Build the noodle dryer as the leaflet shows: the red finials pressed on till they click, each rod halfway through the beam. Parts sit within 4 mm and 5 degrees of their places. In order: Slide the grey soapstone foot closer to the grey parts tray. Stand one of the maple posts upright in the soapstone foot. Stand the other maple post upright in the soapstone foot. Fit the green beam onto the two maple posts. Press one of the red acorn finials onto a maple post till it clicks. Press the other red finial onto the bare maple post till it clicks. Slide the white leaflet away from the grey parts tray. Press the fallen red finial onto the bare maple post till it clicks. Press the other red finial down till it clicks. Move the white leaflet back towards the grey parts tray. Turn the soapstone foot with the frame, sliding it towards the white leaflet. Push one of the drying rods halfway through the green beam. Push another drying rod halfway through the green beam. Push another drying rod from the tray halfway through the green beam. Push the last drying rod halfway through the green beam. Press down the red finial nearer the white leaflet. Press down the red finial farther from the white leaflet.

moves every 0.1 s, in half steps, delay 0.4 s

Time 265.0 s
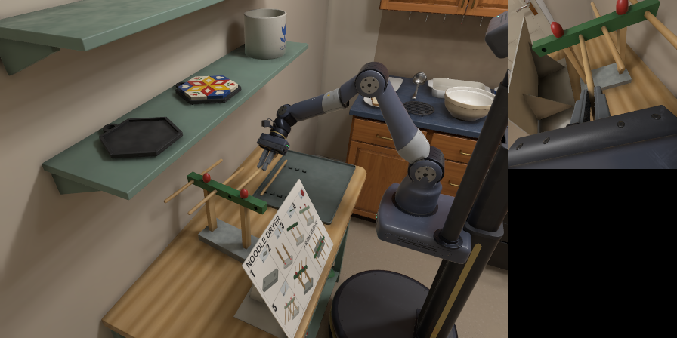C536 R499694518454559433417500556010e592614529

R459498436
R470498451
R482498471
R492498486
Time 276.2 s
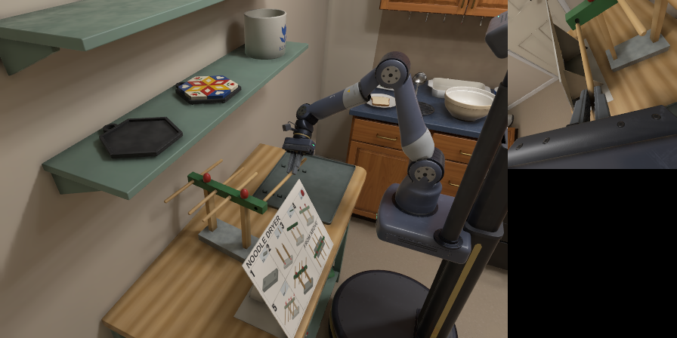C536 R527695512470565431419521555010e606605525

R494496494
R492496491
R493498488
R493498485
R493498485
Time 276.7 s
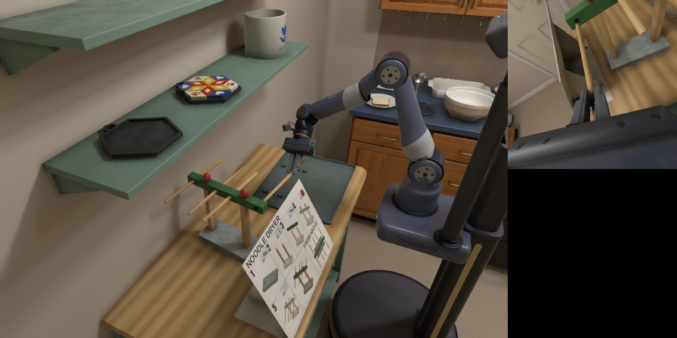C536 R527695512470565431419521555010e606605525

R492498486
R491500485
R493500488
R498498492
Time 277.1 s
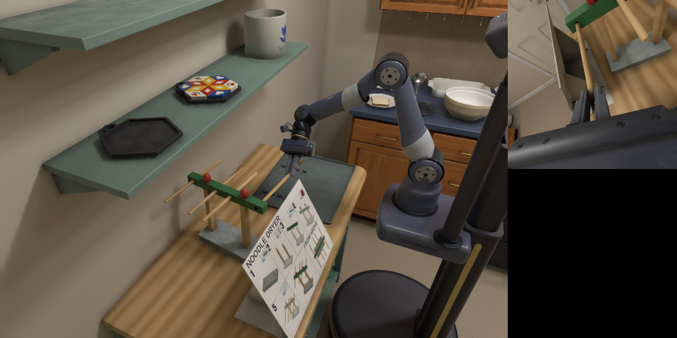C536 R525695509470565431419521555010e605605524

R501498497
hold
hold
R484498474
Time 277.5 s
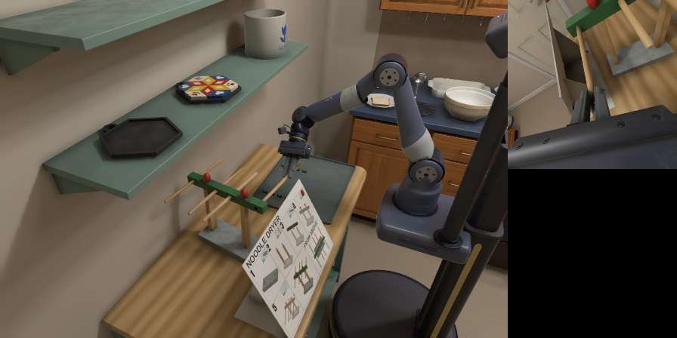C536 R523695506470565430419521555010e604605523

R468498447
R455498431
R448498424
R447500422
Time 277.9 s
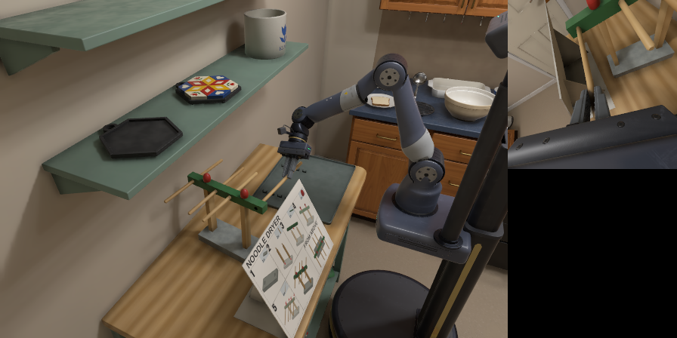C536 R521695503470565430419521555010e603606522

R450500423
R459500436
R468500452
R481500469
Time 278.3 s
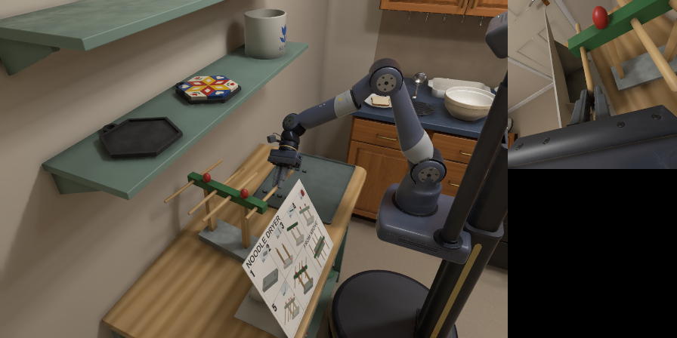C536 R510694487470565430419521555010e597608516

R491500485
hold
R502500499502500499500
R503500501
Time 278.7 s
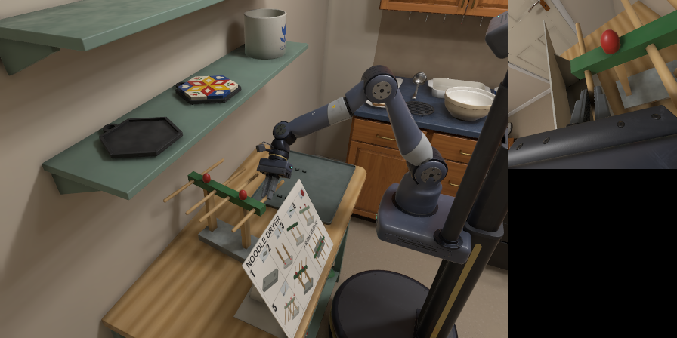C536 R503694476470565430419521555010e593611512

hold
R504500502
R507500507
R510500513
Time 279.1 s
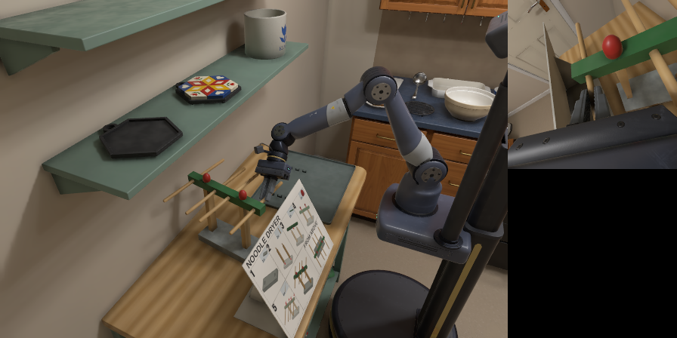C536 R502694475470565431419521555010e592611511

R511500514
R510500513
hold
R505498504
hold
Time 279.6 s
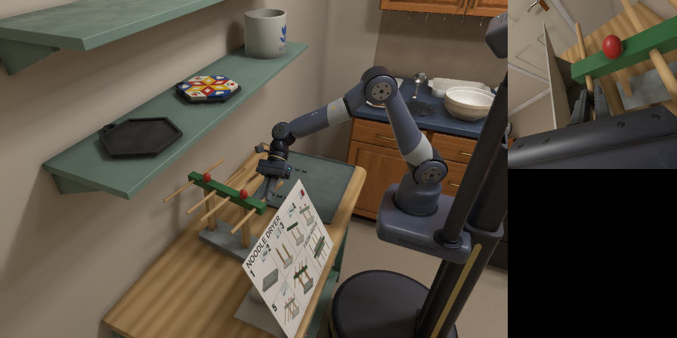C536 R503694476470565431419521555010e592611511

hold
R499500498498500501500
R496500493497498502500
R495498489
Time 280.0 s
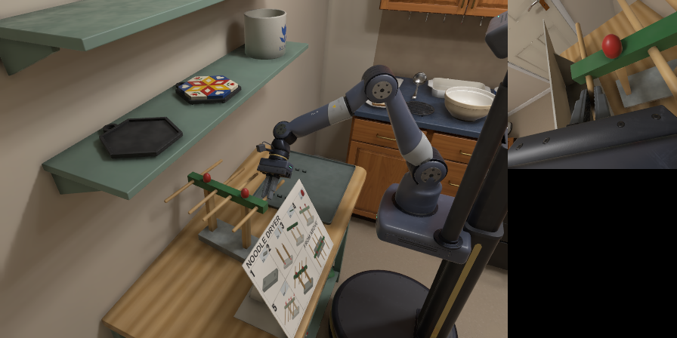C536 R504694478470565431419521555010e593610512

R495498489
R498498492
hold
hold
